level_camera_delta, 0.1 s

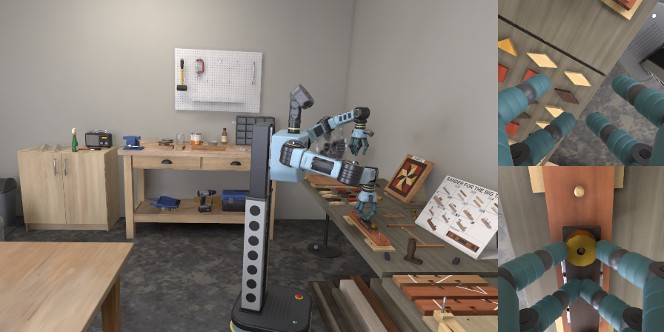R 604 587 1629, 1 100 0, 100 -1 3, 18, tips 18 -17 130, 19 17 130, -19 4 130, -19 -5 130. L 626 313 1924, 0 100 -1, -84 0 -55, 48, tips 19 32 131, 19 -32 131, -19 -13 131, -19 13 131. Base. Camera 660, 1 21 98, 100 -4 0

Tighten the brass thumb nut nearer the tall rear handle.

R497500500500522500485t500527486i500461475m500465471r500535471 L500500500500500500501t500500500i500500500m500500500r500501499 B500500500
